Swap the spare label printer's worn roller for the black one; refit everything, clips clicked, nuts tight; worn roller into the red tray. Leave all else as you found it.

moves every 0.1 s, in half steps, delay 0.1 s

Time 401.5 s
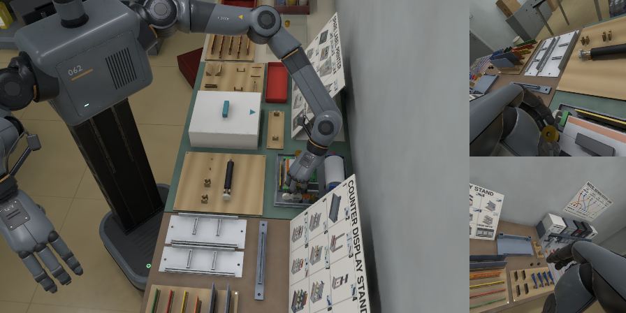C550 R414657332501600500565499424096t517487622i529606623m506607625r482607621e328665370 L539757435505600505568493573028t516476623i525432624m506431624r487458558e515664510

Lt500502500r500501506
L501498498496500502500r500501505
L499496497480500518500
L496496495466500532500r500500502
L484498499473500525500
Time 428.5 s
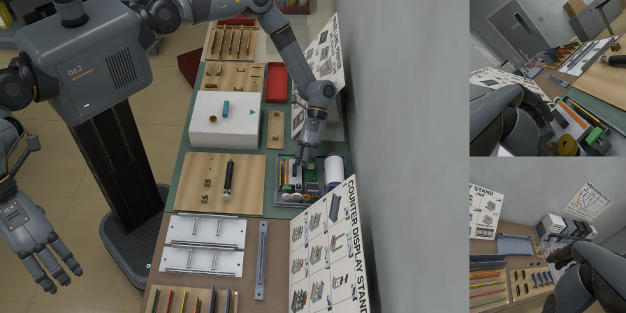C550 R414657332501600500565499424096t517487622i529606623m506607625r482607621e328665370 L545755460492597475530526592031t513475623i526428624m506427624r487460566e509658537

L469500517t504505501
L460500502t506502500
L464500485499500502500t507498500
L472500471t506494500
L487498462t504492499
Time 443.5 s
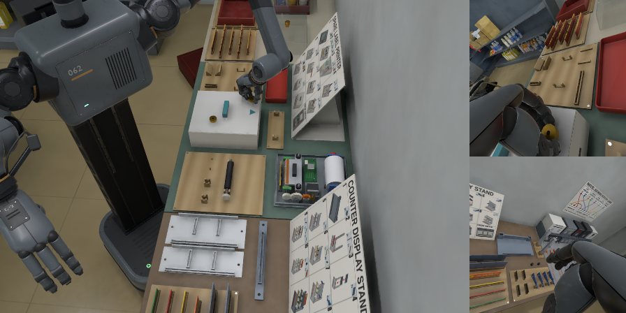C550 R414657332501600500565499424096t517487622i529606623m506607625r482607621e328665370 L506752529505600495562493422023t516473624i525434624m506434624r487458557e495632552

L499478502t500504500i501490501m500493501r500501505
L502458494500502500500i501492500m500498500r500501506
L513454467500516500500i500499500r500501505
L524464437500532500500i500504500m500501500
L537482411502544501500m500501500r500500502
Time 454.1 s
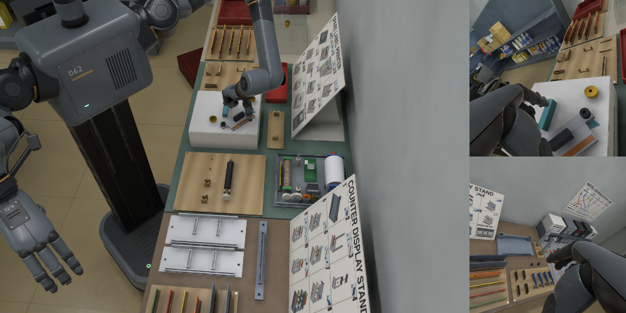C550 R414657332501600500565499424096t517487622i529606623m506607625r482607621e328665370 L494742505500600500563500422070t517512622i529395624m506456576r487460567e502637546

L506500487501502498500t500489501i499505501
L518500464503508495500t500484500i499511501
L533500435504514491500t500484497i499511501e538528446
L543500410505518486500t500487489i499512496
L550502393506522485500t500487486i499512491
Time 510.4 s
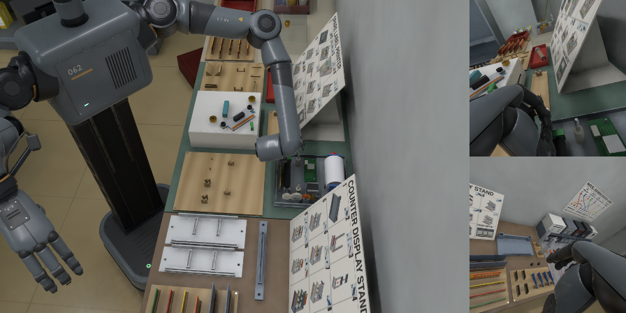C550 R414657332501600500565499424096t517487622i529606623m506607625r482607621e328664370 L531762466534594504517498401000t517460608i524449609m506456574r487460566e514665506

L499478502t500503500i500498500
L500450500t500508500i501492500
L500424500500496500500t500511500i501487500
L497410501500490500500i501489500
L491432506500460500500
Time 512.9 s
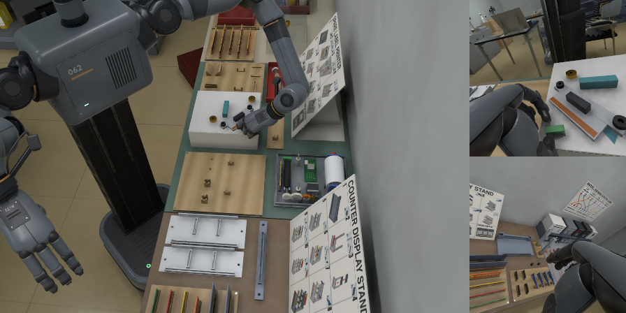C550 R415657332501600500565499424096t517487622i529606623m506607625r482607621e328664370 L505755492490594534593496537009t517472608i526435609m506456575r487460567e507654540

hold
hold
Li500502500
Lt500496500i500505500
Li500505500
Li500505500
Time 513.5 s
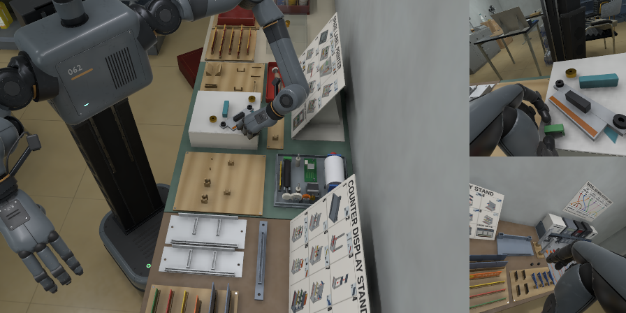C550 R414657332501600500565499424096t517487622i529606623m506607625r482607621e328664370 L505755492491594534593496537006t517470608i525439609m506456575r487460567e507654541

Lt500498500i500505500
Li500505500
Lt500497500i500505500
Lt500500499i500501499
Lt501497498i500503498m500500499r500500499
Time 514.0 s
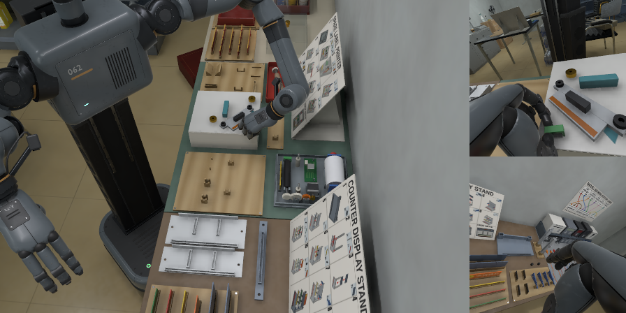C550 R414657332501600500565499424096t517487622i529606623m506607625r482607621e328664370 L505755492491594534593496537000t517467608i525445610m506456575r487460567e507654541

Lt501494497i500505496m500500497r500500497
L500498500t501493497i500507496
L500482500m500500497r500500497
L501460498t501493498i499507497m500500497r500500497
L509452477500512500500t502493497m500500497r500500497
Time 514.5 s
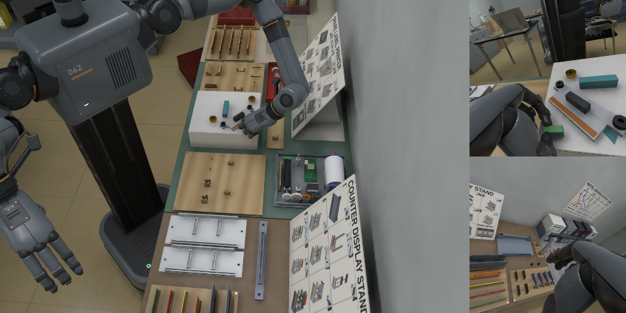C550 R415657332501600500565499424096t517487622i529606623m506607625r482607621e328664370 L505752492491594534593496537000t517466607i525446608m506456571r487460563e507651542

L519458448500528500500m500500497r500500497
L533476418500542500500
L541492399500554500500m500500497r500499497e536552399
L542500390500564500500e532550376
L541500388500570500500m500500497r500499498
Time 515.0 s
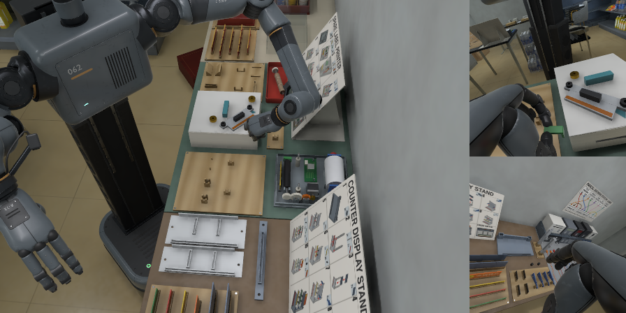C550 R415657332501600500565499424096t517487622i529606623m506607625r482607621e328664370 L513745474503594534600496503000t517466607i525446609m506456567r487459558e513660522

L540500389501578498500
L538500392501586498500
L536500403501594498500m500499499r500499499
L533500413499600497500
L527508433498596499500
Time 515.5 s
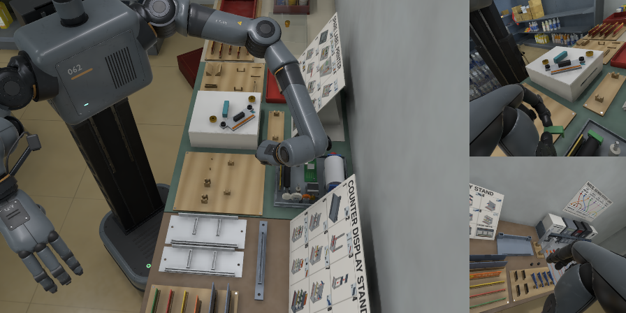C550 R414657332501600500565499424096t517487622i529606623m506607625r482607621e328664370 L524745445526594523574496432000t517466607i525446609m506455564r486458557e513664489

L518518456500584500500
L510542478501554498500
L503568492
L501574498498506499500
L500564500
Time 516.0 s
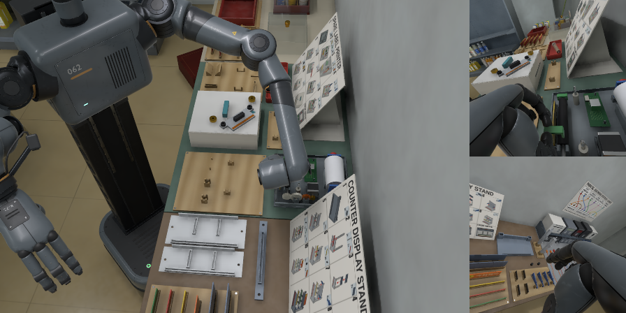C550 R414657333501600500565499424096t517487622i529606623m506607625r482607621e328664370 L527756437534594508532496405000t517466607i525446609m506455564r486457556e509669480

L500540500
hold
L499500502
hold
hold
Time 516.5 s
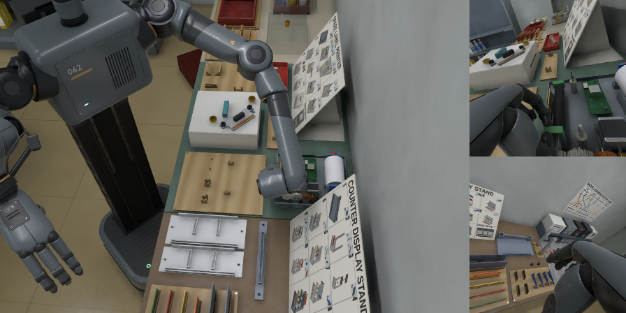C550 R414657332501600500565499424096t517487622i529606623m506607625r482607621e328664370 L527763437534594507531496405000t517466607i525446609m506455564r486457556e508671479

L504500498500498500500
L505502496500496500500
L502502497500496500500
L500500500
hold
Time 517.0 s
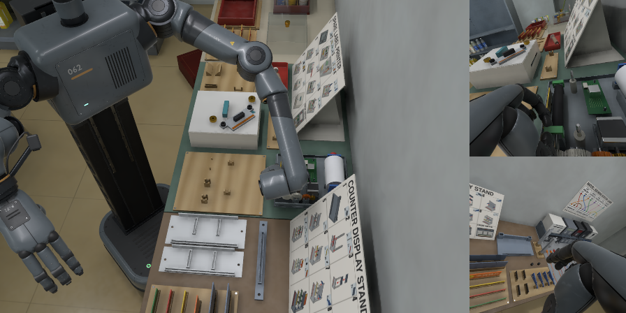C550 R414657332501600500565499424096t517487622i529606623m506607625r482607621e328664370 L528763436534594508533496406000t517466607i525446609m506455564r486457556e507672478

hold
L500502500500496500500
L498504499500494500500
L498504499500496500500
L500504500
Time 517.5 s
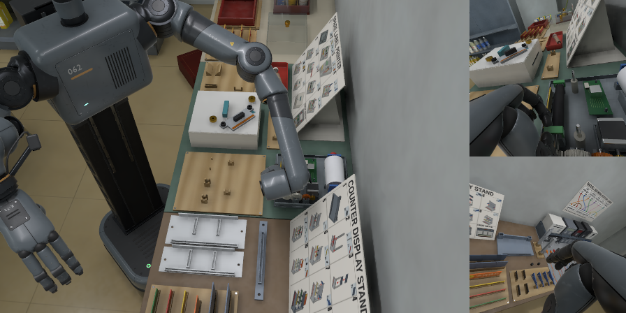C550 R414657332501600500565499424096t517487622i529606623m506607625r482607621e328664370 L528764436534594508536496407000t517466607i525446609m506455564r486457556e507673478

L502508501
L500512500
L499512502
L499510502
L500506500
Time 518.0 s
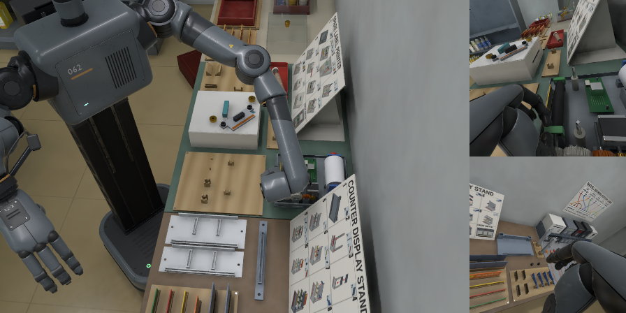C550 R414657332501600500565499424096t517487622i529606623m506607625r482607621e328664370 L528766436534594509536496407000t517466607i525446609m506455564r486457556e506674477

Lt502494498i499508495
hold
hold
L502502501t501497499i500504498
L502500501t500499500i500500501
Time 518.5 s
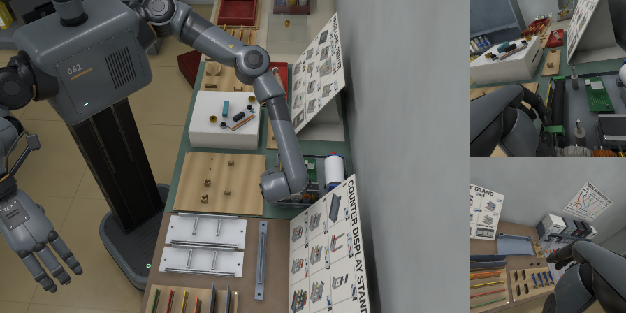C550 R414657332501600500565499424096t517487622i529606623m506607625r482607621e328664370 L528766436534594508536495407000t517466606i525446609m506455564r486457556e506674477

Lt500501500i500499500
Lt500502500i500498500
Lt500502500i500498500
Lt500503500i500497500
Lt500510502i501489499m500501504r500501504
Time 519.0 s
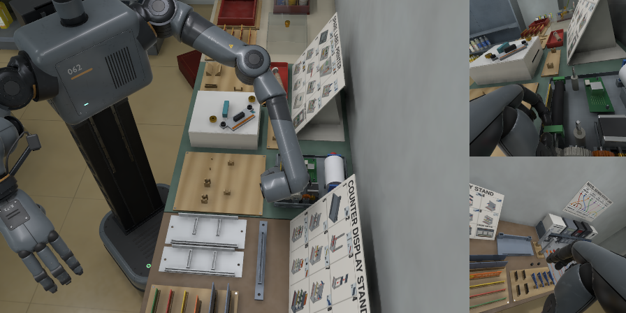C550 R414657333501600500565499424096t517487622i529606623m506607625r482607621e328664370 L528766436534594508536495407001t517467606i525443609m506455564r486457556e506674477

Lt500512503m500500506r500501505
Lt501512503i501494500m500500506r500501505
Lt500510502m500500506r500501505
Lt500508501m500501505r500501505
Lr500501504
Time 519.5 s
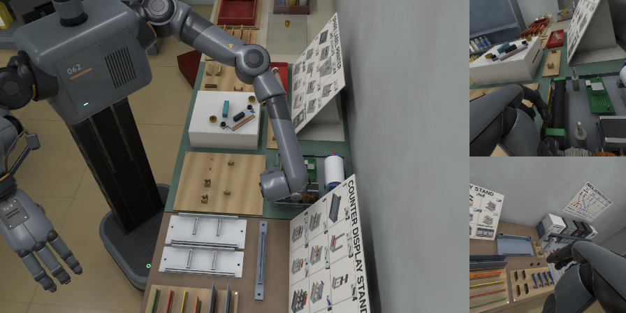C550 R414657333501600500565499424096t517487622i529606623m506607625r482607621e328664370 L528766436534594508536495407015t518476607i526434609m506456572r487459563e506674477

Lt500506502m500500502
hold
Lt499505502
hold
hold
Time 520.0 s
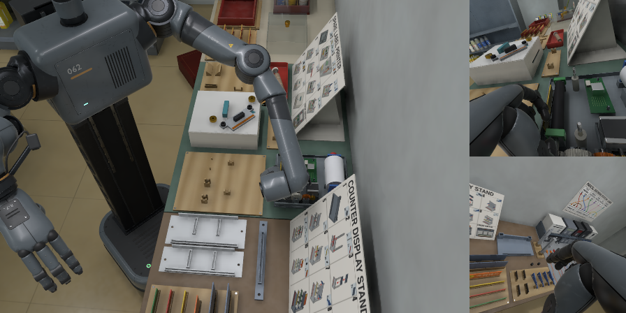C550 R414657333501600500565499424096t517487622i529606623m506607625r482607621e328664370 L528766437534594508536495407015t518477607i526434609m506456575r487460566e506674477

Lt499504502
hold
hold
hold
Lt498504502
hold
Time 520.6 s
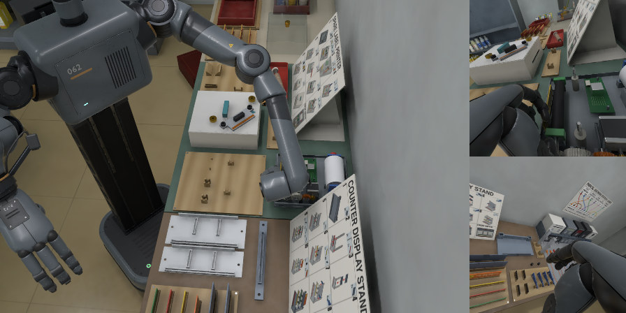C550 R414657333501600500565499424096t517487622i529606623m506607625r482607621e328664370 L528766436534594508536495407014t518476607i526434609m506456575r487460566e506674477

hold
Lt499505501
Lt499505500
L501494498t499504500
L501482498502502501500
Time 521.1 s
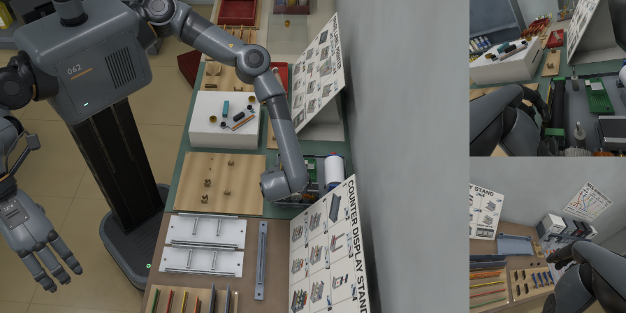C550 R414657333501600500565499424096t517487622i529606623m506607625r482607621e328664370 L528765436534594508536495407016t517478607i526434609m506456575r487460566e506674478

L510480514504520501500
L519486533504538501500t500496501
L514496529504532501500t501494500
L506502512t501495500
L502508501
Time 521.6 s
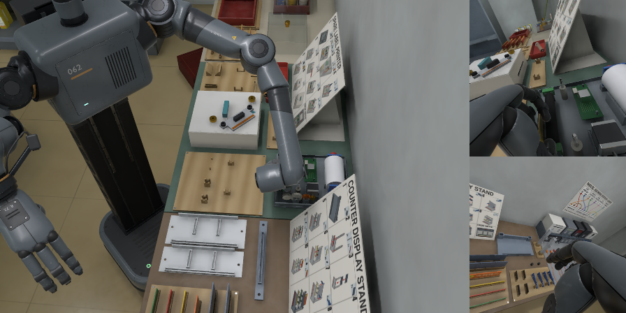C550 R414657333501600500565499424096t517487622i529606623m506607625r482607621e328664370 L531763441535594504516498401013t517474607i526434609m506456575r487460566e509669482

L501512498500500500500
L500516500
L499518502
L499526504
L501534506
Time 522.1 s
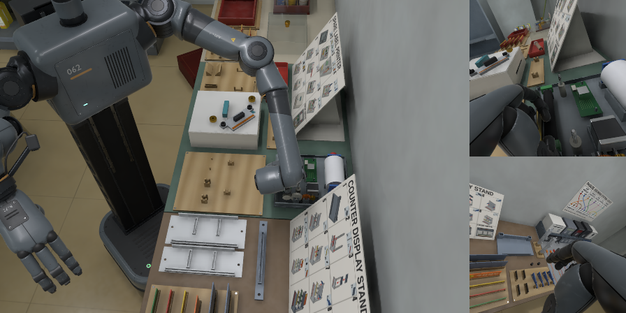C550 R414657333501600500565499424096t517487622i529606623m506607625r482607621e328664370 L530765440535594503516497401011t519473605i526434609m506456575r487460566e509671481

L504534508t498500502
Lt496501504
hold
Lt495502506
Lt494503506
